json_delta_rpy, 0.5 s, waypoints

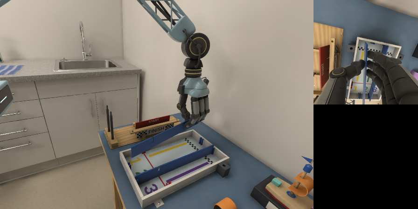R 786 -50 907, 5 -9 -99, 22 -97 10, 0, tips 0 -12 175, 30 9 178, 0 9 178, -30 10 178. Camera 413 -474 1217, 41 81 -42, 90 -43 6

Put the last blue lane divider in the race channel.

{"arm": {"position": {"x": 1.8, "y": -29.4, "z": -24.4}, "rotation": {"roll": -0.5, "pitch": -0.4, "yaw": -9.3}, "thumb": {"thumb_x": 0.0, "thumb_y": 22.6, "thumb_z": -12.4}, "index": {"index_x": 0.0, "index_y": -12.9, "index_z": -5.7}, "middle": {"middle_x": 0.0, "middle_y": -12.9, "middle_z": -5.9}, "ring": {"ring_x": 0.0, "ring_y": -11.8, "ring_z": -4.9}}}
